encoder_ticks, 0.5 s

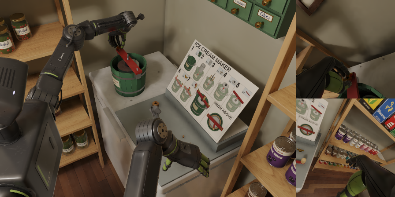R joints 100 25 -76 98 -113 95 -111, 523 -53 1147, 0 0 -100, 100 0 0, 96, tips 15 -12 123, 21 106 124, 4 106 125, -13 107 122, -28 104 102. L joints -37 112 17 48 81 -92 100, 311 776 1078, 0 1 -100, 66 -75 -1, 16, tips 15 -32 125, 22 -62 126, 4 -65 126, -13 -60 122, -28 -61 109. Torso joints 440. Base. Camera 384 -481 1852, 5 72 -69, 100 -7 0
3189,2337,1182,3168,758,3128,786,96,15,-12,123,21,106,124,4,106,125,-13,107,122,-28,104,102,1627,3322,2242,2596,2965,1002,3183,16,15,-32,125,22,-62,126,4,-65,126,-13,-60,122,-28,-61,109,440,0,0,2048

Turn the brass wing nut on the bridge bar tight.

3190,2335,1182,3167,757,3129,787,96,15,-12,123,21,106,124,4,106,125,-13,107,122,-28,104,102,1765,3265,2188,2672,2882,975,3176,48,15,-15,124,21,-78,125,4,-78,125,-13,-78,122,-28,-80,109,440,0,0,2048
